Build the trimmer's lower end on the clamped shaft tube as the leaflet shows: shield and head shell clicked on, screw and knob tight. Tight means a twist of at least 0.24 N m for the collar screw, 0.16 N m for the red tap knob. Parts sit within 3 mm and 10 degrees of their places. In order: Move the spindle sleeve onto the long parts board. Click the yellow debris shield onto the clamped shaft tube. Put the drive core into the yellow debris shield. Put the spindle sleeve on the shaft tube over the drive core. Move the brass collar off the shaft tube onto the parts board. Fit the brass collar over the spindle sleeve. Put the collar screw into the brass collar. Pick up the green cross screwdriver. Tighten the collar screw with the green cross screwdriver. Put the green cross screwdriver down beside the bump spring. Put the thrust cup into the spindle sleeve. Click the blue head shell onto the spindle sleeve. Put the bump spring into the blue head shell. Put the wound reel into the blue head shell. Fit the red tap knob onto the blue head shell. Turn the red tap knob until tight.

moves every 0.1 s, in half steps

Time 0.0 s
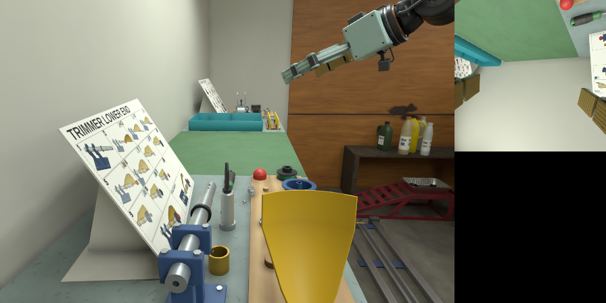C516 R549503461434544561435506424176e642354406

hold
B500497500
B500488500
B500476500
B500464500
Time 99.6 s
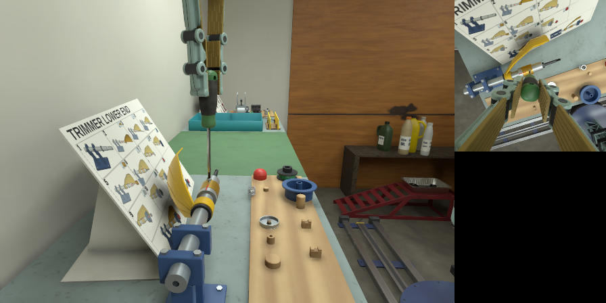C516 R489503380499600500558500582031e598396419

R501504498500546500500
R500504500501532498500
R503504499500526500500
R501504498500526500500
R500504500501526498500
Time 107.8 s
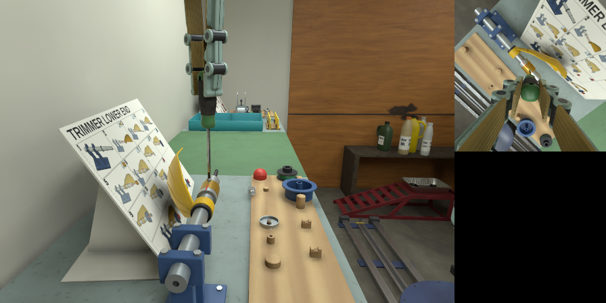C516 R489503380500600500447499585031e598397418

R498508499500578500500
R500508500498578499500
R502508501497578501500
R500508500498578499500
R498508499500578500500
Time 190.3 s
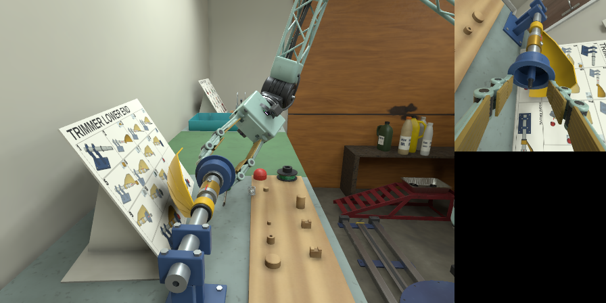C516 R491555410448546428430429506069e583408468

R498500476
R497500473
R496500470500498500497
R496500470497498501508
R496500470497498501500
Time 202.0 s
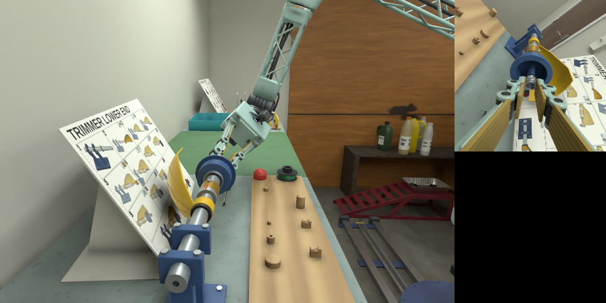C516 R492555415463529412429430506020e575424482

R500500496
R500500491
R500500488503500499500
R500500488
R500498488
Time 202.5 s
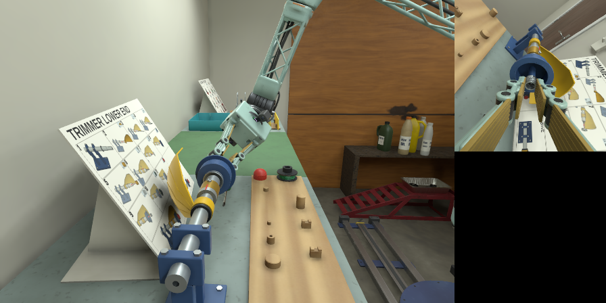C516 R492555413463530412429430505020e575423480

R500498488
R500500488
R498500487
R499500490
R499500490
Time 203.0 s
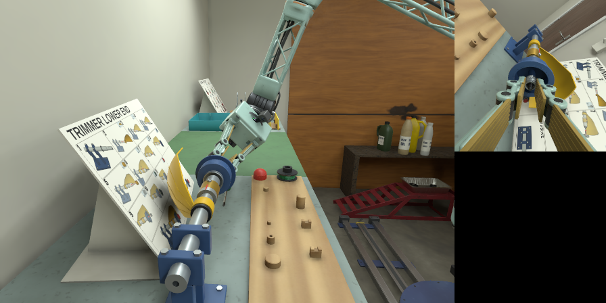C516 R492555410463530412429430505020e575423478

R499500490500502500500
R500500488
R500498488
R498500487
R500500488
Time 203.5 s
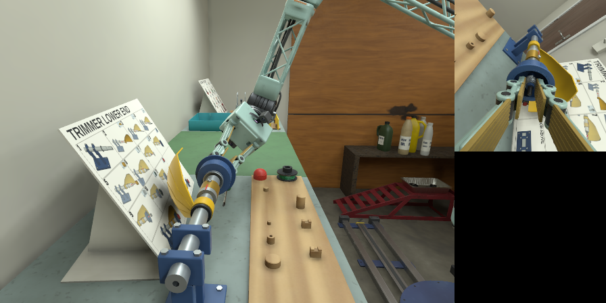C516 R492555406463530412429430506020e574423475

R500500488
R499500490
R499500490
R499500490
R499500493
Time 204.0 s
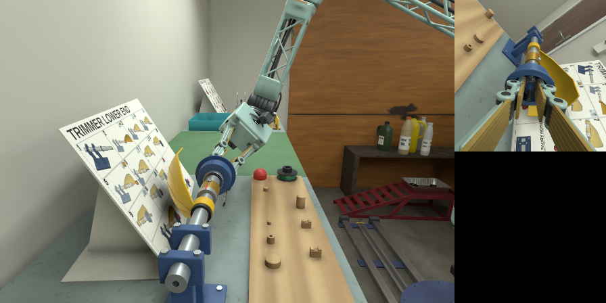C516 R491555403463530412429430506020e574423473

R499500497
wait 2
R501500498500500500510
R500500500500500500507
hold
R500500500500500500497
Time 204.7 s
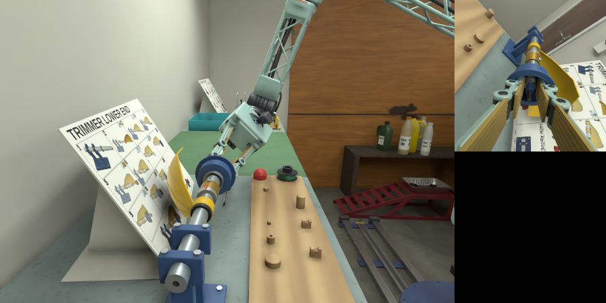C516 R491555403463531412429430506027e574423473

R500500500500500500490
R500500500500500500505
R500500500500500500506
hold
hold
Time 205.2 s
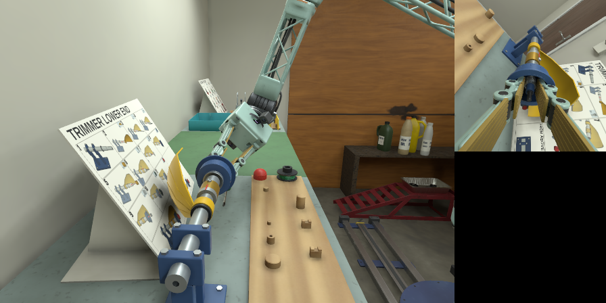C516 R491555403463531412429430506026e574423473

hold
hold
R501500519501498503500
R506500542504496505500
R518498565512490511500
R531498575521484521500
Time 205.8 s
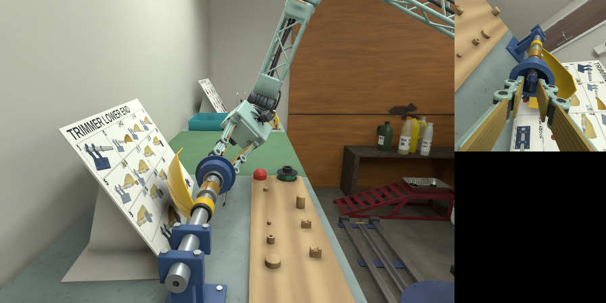C516 R492555410464532412431427502027e576421479

R543498579530478528500
R552498575536474534504
R556496568538472535500
R555498561539470533509
R555498554539470533500
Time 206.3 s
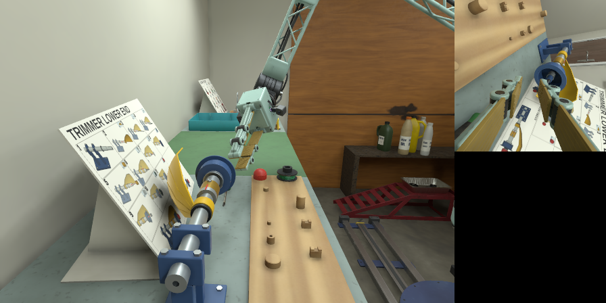C516 R507554431470549418463415463036e586408489

R552496550540470534504
R553496548540470534500
R555496545539470533504
R553496544539470533500
R553496544539472533504
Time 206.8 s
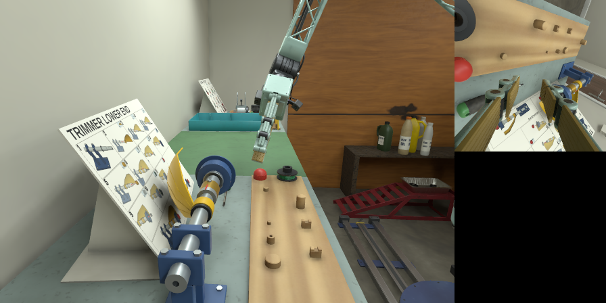C516 R521553445470565430506428431044e599393491

R556496543540472534500
R558498544539472533505
R556498543536474529500
R553498541534476529504
R553498541534476526500
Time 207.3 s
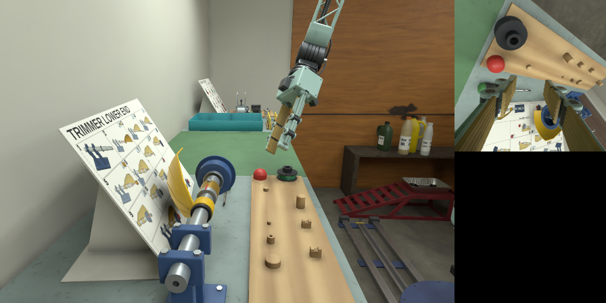C516 R536552457461574446543463418057e612380491

R553502541530478524500
R553506541527480522500
R550518537525482521500
R545530534522484517500
R524538518516488512500
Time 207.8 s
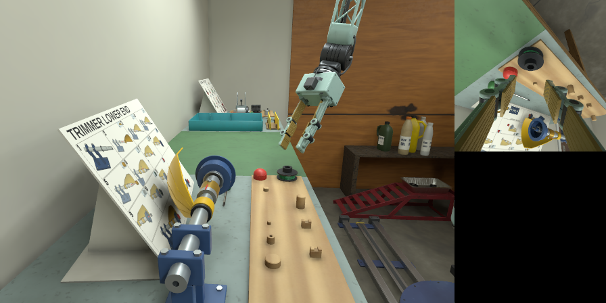C516 R548554467453576456562493422057e618376495

R496540495509494505500
R487530486
R493512492
hold
hold
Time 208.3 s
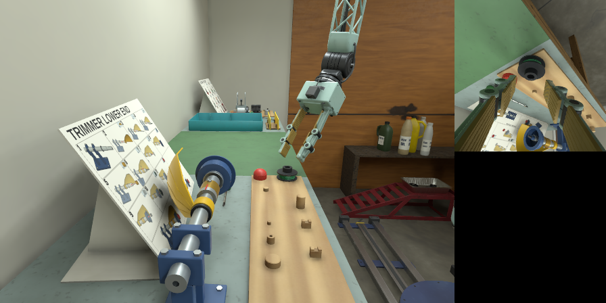C516 R549561467451577458565500424057e612380495

R492512493
R484524488500500500493
R481532485
R483526486501500503486
R488518489
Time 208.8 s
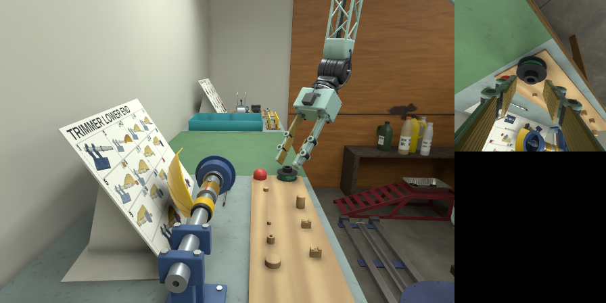C516 R545567464451577458565500424048e606386494

R492512493500502500483
R497504498
hold
hold
R500500500500500500486
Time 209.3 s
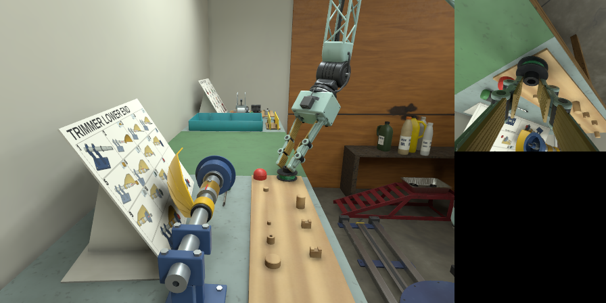C516 R544568463451577459565500424031e604387493

hold
hold
hold
hold
hold
R498486492496504495500
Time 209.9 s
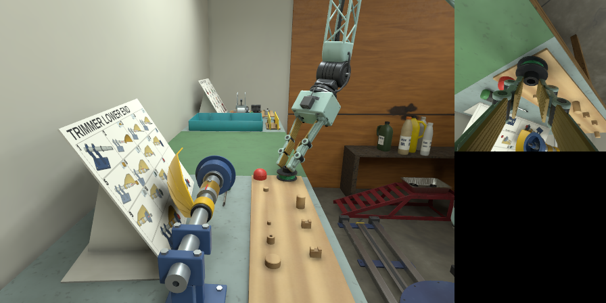C516 R544568463451577459565500424028e604387493

R492472482489510491500
R477472471481516485500
R459482468475522479500
R452488466472524477500
R455488470472526477500
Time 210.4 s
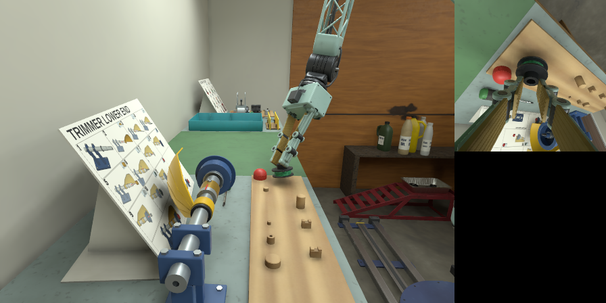C516 R537563457456577453551479417028e605385488

R456490473469528478500
R457492471465530476500
R457492471463532472500
R457492471463534472500
R454492472463534472500
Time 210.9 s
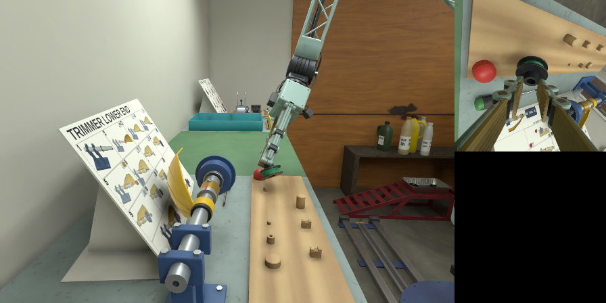C516 R524561448461571441513441420028e600391487

R456492473463536472500
R456494473461536471500
R457492471460536473500
R456492473461534471500
R454492472463534472500
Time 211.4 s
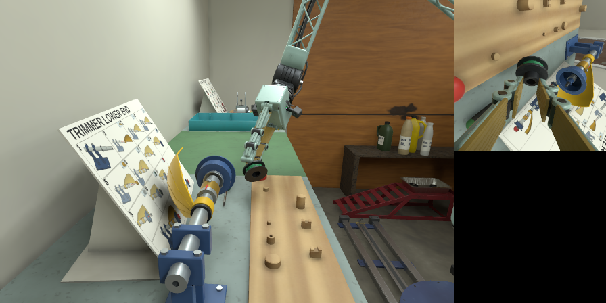C516 R513559440460562432473421444028e592399488

R452490471463536472500
R450490467461536471500
R447490463463536472500
R446492458465534473500
R449490456469530478500
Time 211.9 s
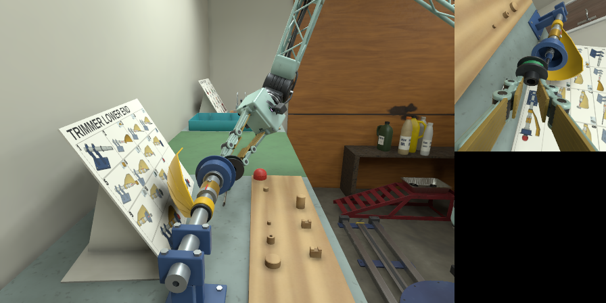C516 R498556430453549427435424491028e585407483

R463494459478522486500
R479496463488512493500
R491498467
R495500472499502502500
R499500486
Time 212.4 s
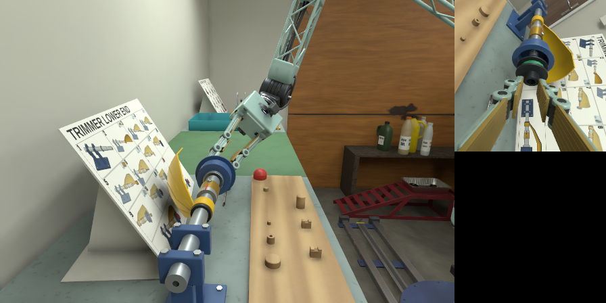C516 R492555419449545427429429506028e583409476

R500498496
hold
hold
hold
R500500496
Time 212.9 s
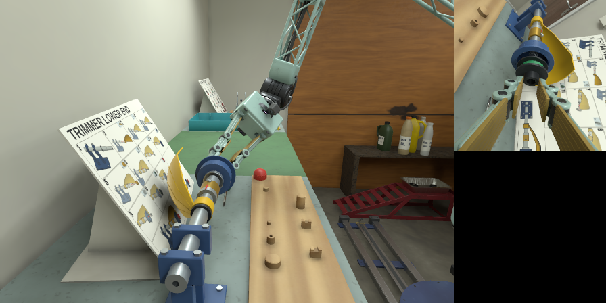C516 R492555419449545427430429506028e583409475

R500502491
R500502488500502500500
R500500488
R500500488
R499500490
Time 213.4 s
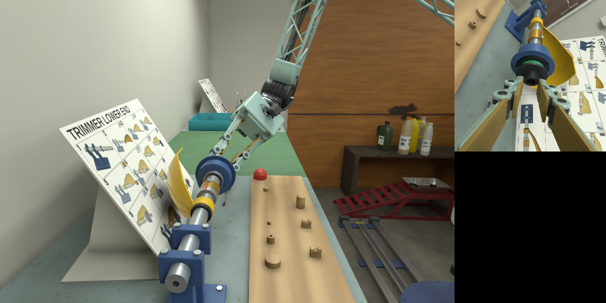C516 R492555416448545427430429507028e582409473

R499500490
R499498490
R500500488
R500500488
R500500488
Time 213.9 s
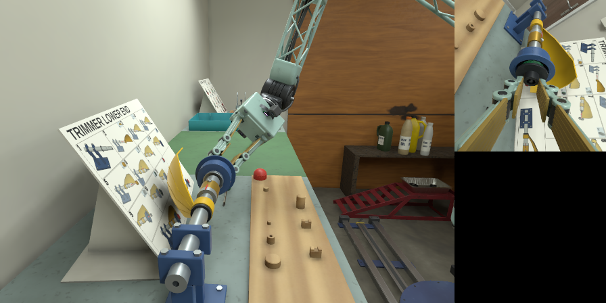C516 R492555413448545427430429506028e582409471

R500498488
R500498488
R499500490
R499500490
R499500490
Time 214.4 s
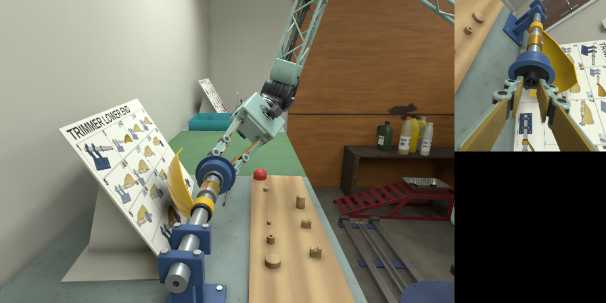C516 R491555410448545427430429506028e582409469

hold
hold
hold
R500500500500500500510
R500500500500500500507
hold
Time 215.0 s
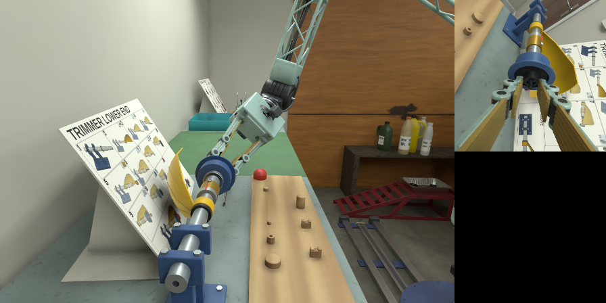C516 R491555409448545427430429507036e582409468

hold
hold
hold
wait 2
R503500520503498502500
R508500539506492506500
